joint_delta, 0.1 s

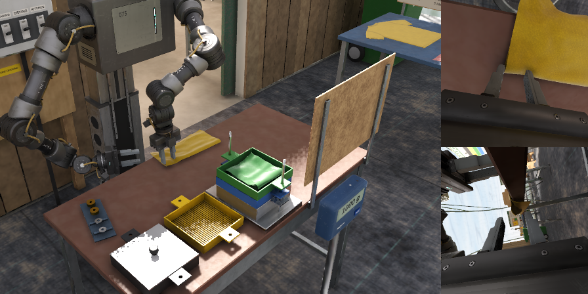R joints 5 45 -97 92 43 34 118, 231 -135 0, 49 87 -1, 0 -1 -100, 36. L joints 77 -20 -119 81 -68 -8 10, 363 -81 32, 1 7 -100, 6 100 7, 35. Torso joints 828. Base. Camera 1528 -982 1049, -58 60 -55, 71 70 1

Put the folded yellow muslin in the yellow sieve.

R500500500500500500500500 L475502507481491481467500 B500500500
